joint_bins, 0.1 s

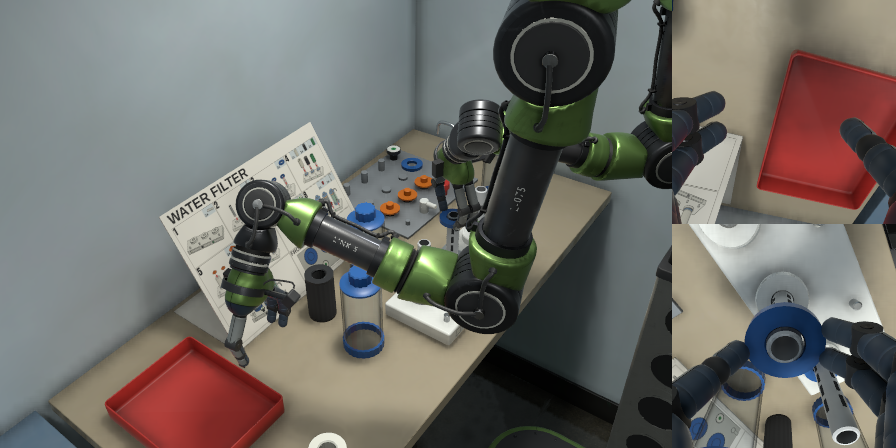R joints -42 -13 123 -36 -92 -120, 355 -56 969, -2 1 -100, -90 43 2, 49, tips 0 -33 145, 12 34 146, -12 32 147. L joints 20 2 109 -38 -100 -110, 432 410 970, 1 -4 -100, -16 99 -4, 79, tips 0 49 146, 12 -48 147, -12 -48 147. Torso joints 744. Base. Camera -190 897 1774, 53 -59 -60, -77 -63 -6

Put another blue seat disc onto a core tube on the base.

128 127 119 128 136 134 69 128 128 128 128 128 128 128 128 128 128 128 128 128 128 128 161 128 128 128 128 128 128 128 128 128 128 128 128 128
